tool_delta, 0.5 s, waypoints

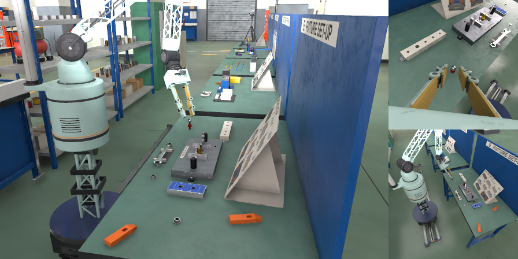R -38 499 1605, 29 80 -53, -88 0 -48, 38. Base. Camera 586, 0 35 94, 100 0 0

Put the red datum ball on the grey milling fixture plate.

R490501544500499500500 B500500500
